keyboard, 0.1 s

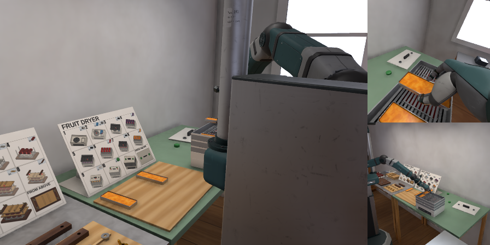R 183 318 1264, -42 88 21, 43 0 90, 26, tips 15 18 124, 15 73 125, 6 45 63. Base. Camera 548, 1 26 97, 100 -2 0

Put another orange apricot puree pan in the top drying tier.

> f4 x15
